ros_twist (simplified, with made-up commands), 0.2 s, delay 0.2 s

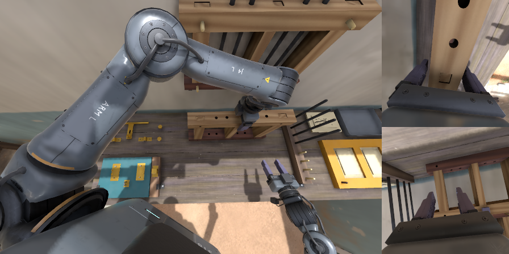R 430 -279 174, 74 45 -50, -51 86 1, 52. L 520 -55 262, 1 0 -100, -86 -51 -1, 81. Base. Camera 208 26 812, 30 16 -94, 48 -88 0

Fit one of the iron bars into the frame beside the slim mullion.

right_twist: {linear: {x: 0.113, y: -0.108, z: 0.088}, angular: {x: 0.02, y: -0.03, z: -0.05}}
right_gripper: {position: 0.052}
left_twist: {linear: {x: -0.008, y: 0.007, z: 0.125}, angular: {x: 0.00, y: 0.00, z: 0.00}}
left_gripper: {position: 0.081}
cmd_vel: {linear: {x: 0.000, y: 0.000}, angular: {z: 0.00}}
